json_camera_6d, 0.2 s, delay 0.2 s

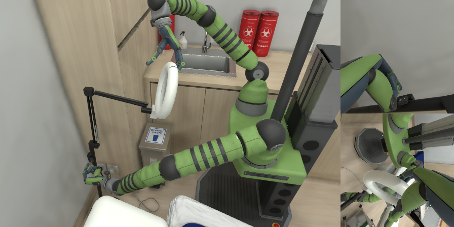R -37 -183 945, -35 93 -6, 89 36 29, 89, tips 15 -11 145, 23 94 144, 6 92 143. L -446 283 1307, -46 -54 71, 86 -45 22, 0, tips 22 -48 91, 16 -42 144, 7 -34 81. Camera 1721, 0 -77 -64
{"right": {"position": [-0.037, -0.183, 0.945], "rotation": [-0.290, -0.044, 0.956, 0.889, 0.358, 0.286], "gripper": 0.089, "thumb": [0.015, -0.011, 0.145], "index": [0.023, 0.094, 0.144], "middle": [0.006, 0.092, 0.143]}, "left": {"position": [-0.446, 0.283, 1.307], "rotation": [-0.200, -0.712, -0.673, 0.865, -0.451, 0.220], "gripper": 0.000, "thumb": [0.022, -0.048, 0.091], "index": [0.016, -0.042, 0.144], "middle": [0.007, -0.034, 0.081]}}

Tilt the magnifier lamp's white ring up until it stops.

{"right": {"position": [-0.036, -0.182, 0.945], "rotation": [-0.291, -0.044, 0.956, 0.890, 0.354, 0.287], "gripper": 0.118, "thumb": [0.015, -0.028, 0.141], "index": [0.023, 0.112, 0.144], "middle": [0.005, 0.110, 0.143]}, "left": {"position": [-0.443, 0.267, 1.330], "rotation": [-0.199, -0.712, -0.673, 0.865, -0.451, 0.221], "gripper": 0.000, "thumb": [0.022, -0.048, 0.092], "index": [0.016, -0.042, 0.144], "middle": [0.007, -0.034, 0.081]}}
